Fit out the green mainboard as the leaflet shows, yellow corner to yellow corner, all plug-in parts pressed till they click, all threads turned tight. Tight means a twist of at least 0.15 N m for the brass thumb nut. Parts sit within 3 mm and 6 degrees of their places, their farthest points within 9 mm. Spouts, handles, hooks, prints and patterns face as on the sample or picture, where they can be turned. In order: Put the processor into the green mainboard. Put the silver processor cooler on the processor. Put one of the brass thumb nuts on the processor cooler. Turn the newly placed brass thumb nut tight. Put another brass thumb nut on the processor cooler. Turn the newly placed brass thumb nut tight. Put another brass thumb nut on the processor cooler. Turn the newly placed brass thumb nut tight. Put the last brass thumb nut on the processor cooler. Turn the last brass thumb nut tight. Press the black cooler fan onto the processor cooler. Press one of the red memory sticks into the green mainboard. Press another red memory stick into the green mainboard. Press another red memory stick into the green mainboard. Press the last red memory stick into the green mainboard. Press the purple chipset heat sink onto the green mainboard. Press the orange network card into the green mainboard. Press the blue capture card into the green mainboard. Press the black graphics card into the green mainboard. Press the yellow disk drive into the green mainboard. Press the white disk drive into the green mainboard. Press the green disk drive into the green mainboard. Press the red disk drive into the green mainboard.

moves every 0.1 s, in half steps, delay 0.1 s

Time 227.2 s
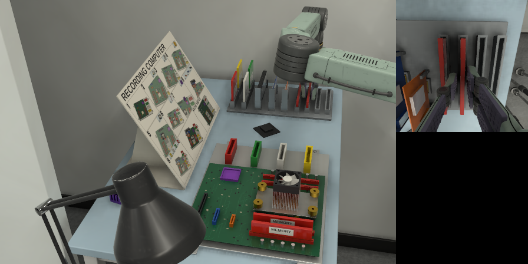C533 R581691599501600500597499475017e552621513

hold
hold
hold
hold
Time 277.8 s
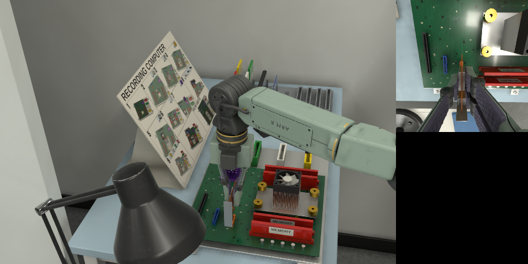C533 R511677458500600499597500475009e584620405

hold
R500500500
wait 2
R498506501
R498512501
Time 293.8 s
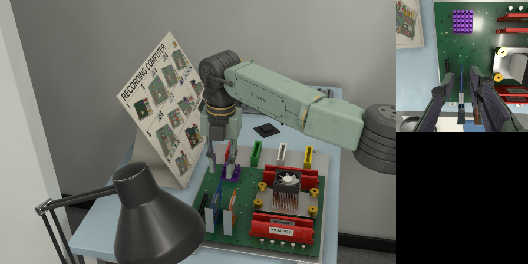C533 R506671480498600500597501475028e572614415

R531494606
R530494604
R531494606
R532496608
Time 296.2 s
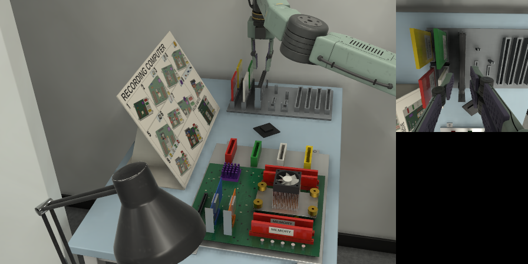C533 R544669609500600499597500475028e557612520

R499534503
R500524500
hold
hold
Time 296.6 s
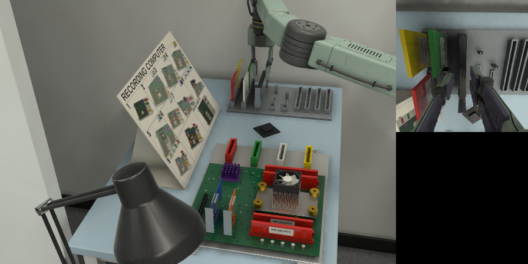C533 R544675610500600500597500475028e557615520

hold
hold
R500510500
R500522500
R500534500
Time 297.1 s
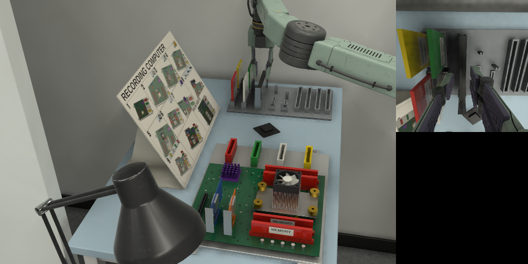C533 R544676610500600500597500475028e556616520

R499538498
R500536500
R500528500
R500514500
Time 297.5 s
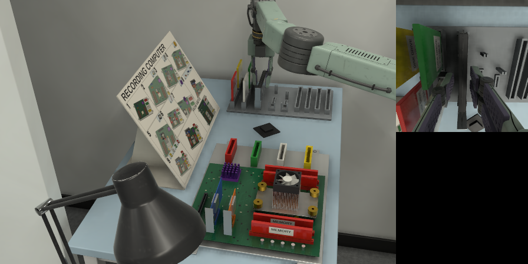C533 R544684610500600500597500475028e556619520

hold
hold
R500500500500500500472
hold
hold
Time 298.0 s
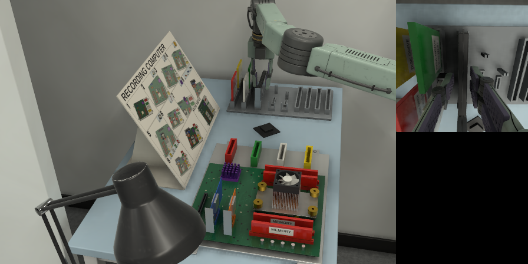C533 R543685609500600500597500475028e555620520

hold
hold
hold
hold
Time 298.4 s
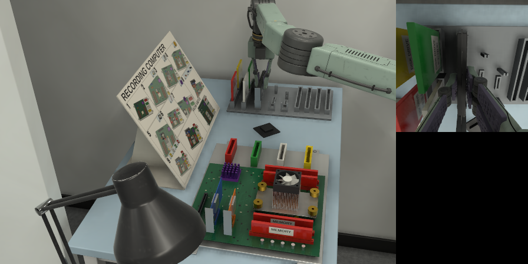C533 R544685609500600500597500475014e555620520

hold
hold
hold
R500486500500500500500
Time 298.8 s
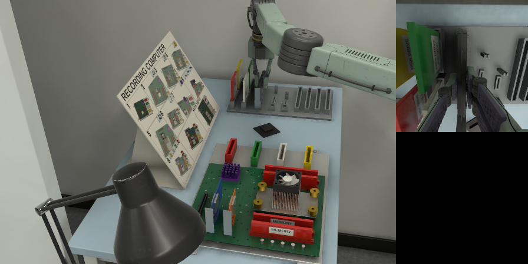C533 R544685609500600500597500475014e555620520

R500470500
R499448496
R495434487
R485434459
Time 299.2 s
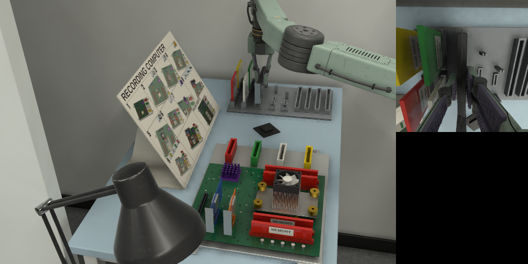C533 R543679609500600500597500475014e556617520

R474446431
R466460408
R464472398
R463482396
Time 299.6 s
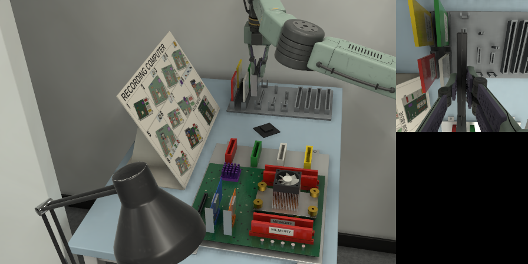C533 R538668596499600500597501475014e552610506

R461488395
R459494391
R461498391
R463498394
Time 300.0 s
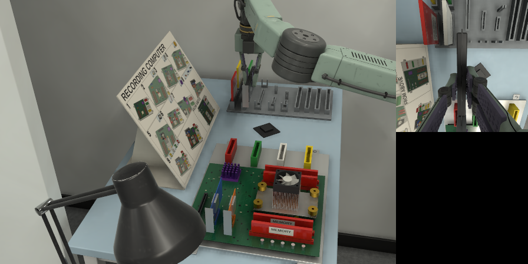C533 R530665573500600500597500475013e548608485

R461500395
R460502393498500501500
R461504395
R461504397
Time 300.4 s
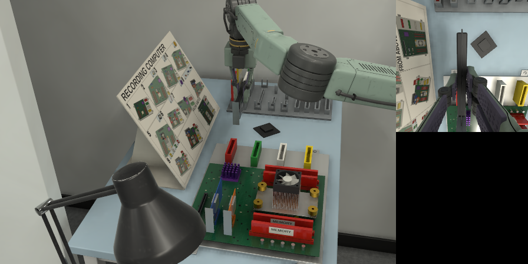C533 R522665551500600500597500475013e549608464

R461506397500500500500
R461506395
R462508393
R463508394
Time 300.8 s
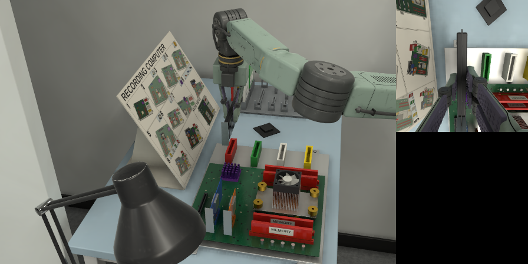C533 R513667528499600500597501475013e553609446

R461510397
R461510395
R463512394
R463512396
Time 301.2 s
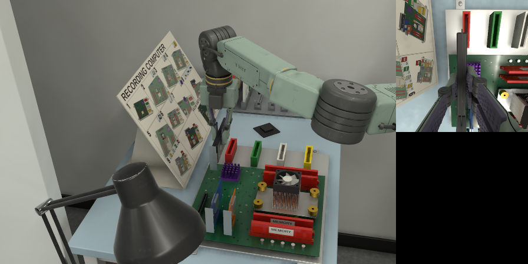C533 R505669505500600500597500475013e559612432

R461512395
R462514399499500503500
R464514404
R471512423
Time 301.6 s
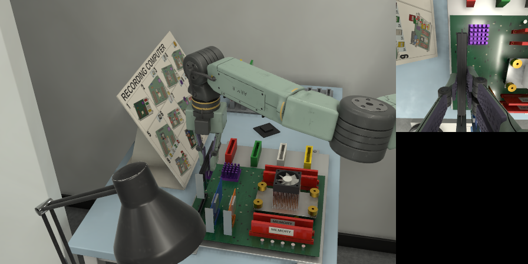C533 R497672483499600500597501475013e565615423

R480512448
R489516472
R497518493
R501512502
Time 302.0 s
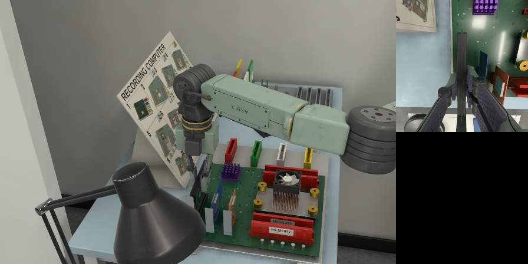C533 R492676471499600500597501475013e568617419

hold
hold
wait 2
R502504499
R502510499
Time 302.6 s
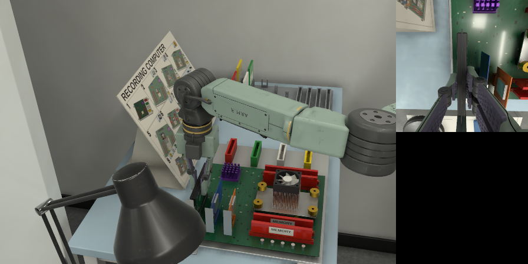C533 R493677471499600500597501475013e568618419

R500514500
R501514502
R501516502
R500518500
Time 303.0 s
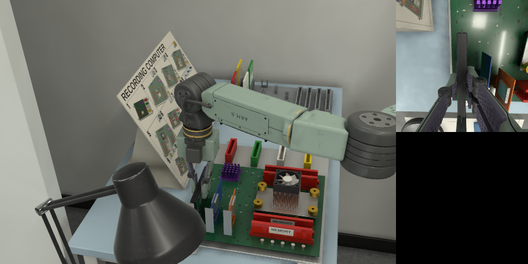C533 R493680471499600500597501475013e568619419

R500520500
R500530500
R500538500
R500544500
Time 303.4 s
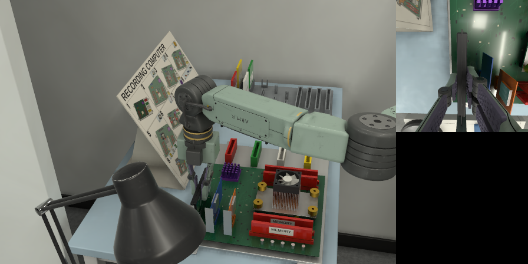C533 R493681471498600500597502475013e567620419

R500544500
hold
hold
R501536502
R501528502
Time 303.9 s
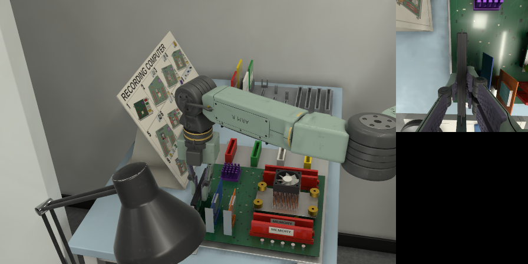C533 R493681471498600500597502475013e567620419

R501518502
R501508502
R501500502
R501494502
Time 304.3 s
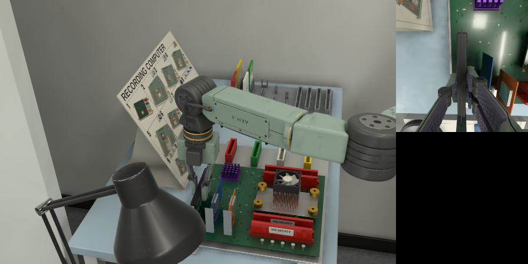C533 R493681471498600500597502475013e568620419

R501492502
hold
hold
R501494502500500500510
hold
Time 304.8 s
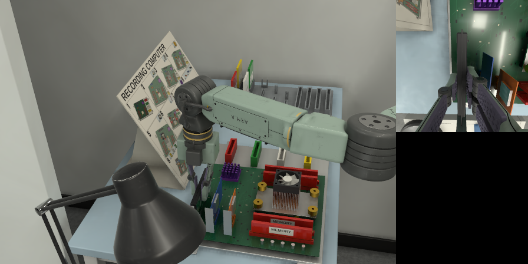C533 R493681471498600500597501475013e568620419

hold
hold
hold
hold
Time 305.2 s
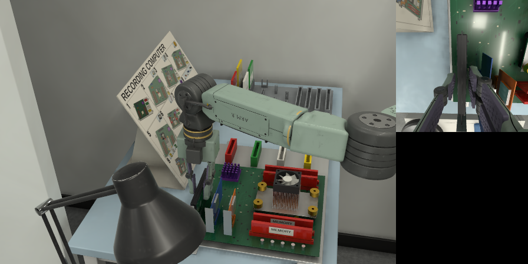C533 R493681471498600500597502474024e568619419

R502496499
R502486499
R500472500
R500456500
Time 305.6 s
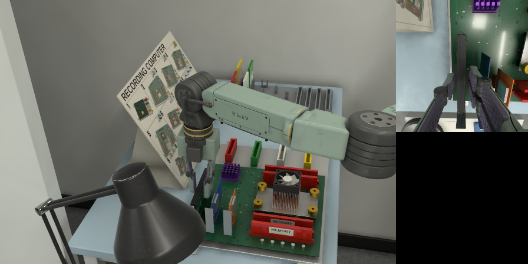C533 R493679471499600500597501475024e568619419

R500452500
R500462500
R497480499
hold
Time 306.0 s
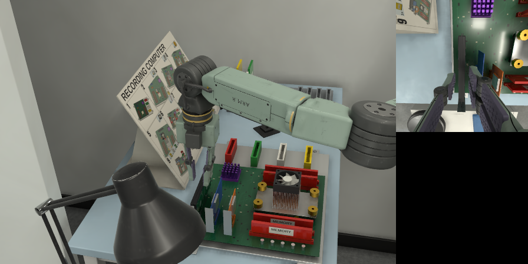C533 R493670471498600500597502475024e568614419

hold
hold
B500498500
B500492500
R501500502 B500484500
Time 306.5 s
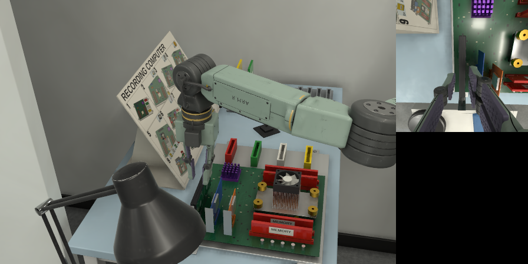C533 R493670471498600500597501475024e568614420

B499476500
B499470500
B499465500
B499462500
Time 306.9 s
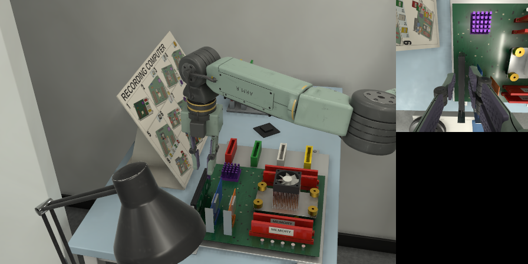C533 R496669482498600500597502475024e571614429

B499462500
B500463500
B500467500
B499472500
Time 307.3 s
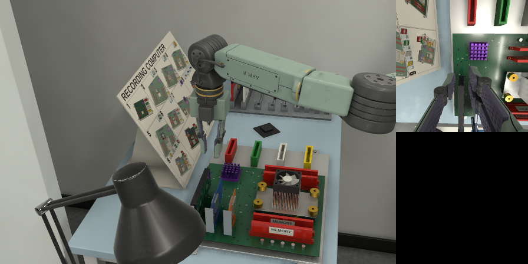C533 R500669498498600500597502475024e575614444

B499479500
B500487500
hold
hold
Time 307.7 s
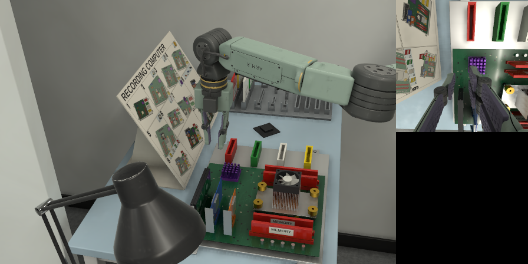C533 R503669505498600500597502475024e578614454

hold
hold
hold
R502498512
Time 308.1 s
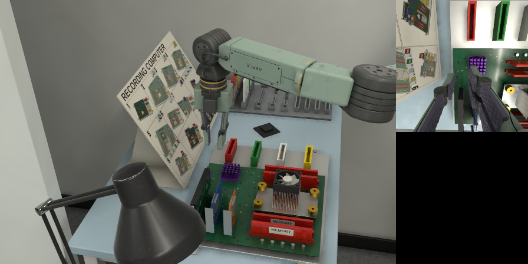C533 R502670505498600500597501475024e578614453

R505496526
R510494550
R514494572
R517496592
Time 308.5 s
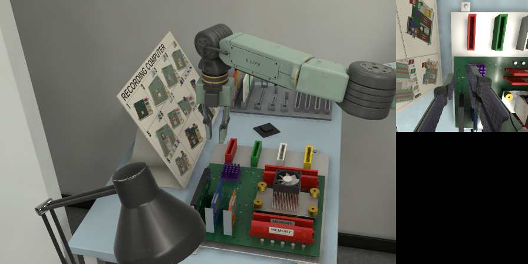C533 R504669512498600500597501474024e576613456

R521496601
R521496603
R519496602
R520498606
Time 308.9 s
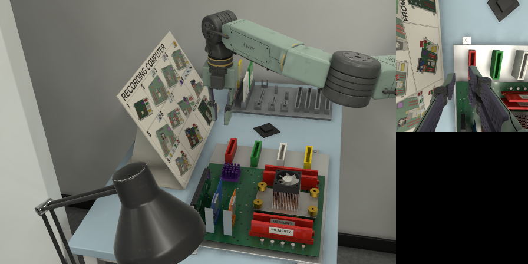C533 R508668534498600500597501475024e570612465

R521498603501500497500
R521498603
R520498606
R520498606500500500500
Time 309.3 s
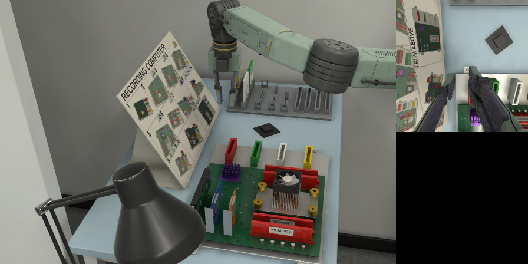C533 R513667556500600500597500475024e563611479

R521498603
R521498603
R519500602
R520500604
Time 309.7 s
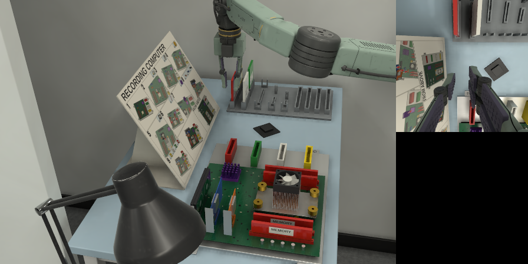C533 R517667579500600499597500475024e558610496

R520500606
R521500603
R522500605502500499500
R519502602
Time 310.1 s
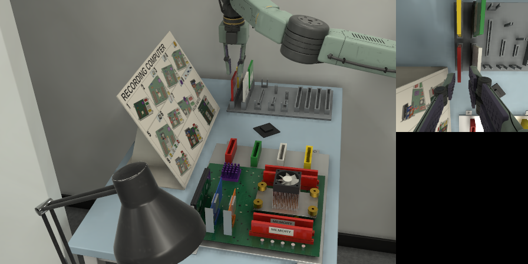C533 R521667598500600499597500475024e557611516

R520502599500500500500
R518502587
R514504567
R507506542
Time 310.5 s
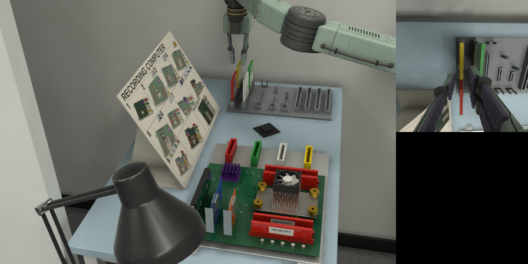C533 R526667621501600499597499475024e560613536

R503510518
hold
hold
R500500500
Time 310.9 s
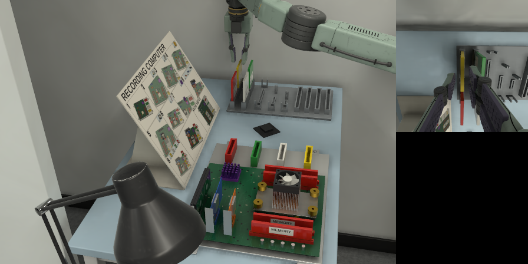C533 R526669625500600499597500475024e561614542

hold
R500502500
R500508500
R500518500
R500528500
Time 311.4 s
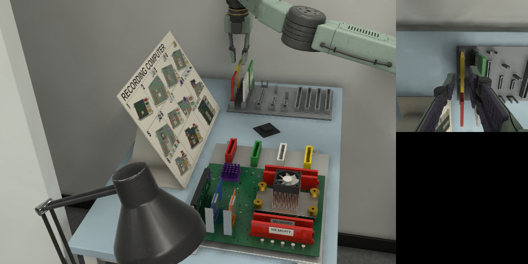C533 R526670625500600500597500475024e561614542

R499532498
R500528500
R502522499
R502512499
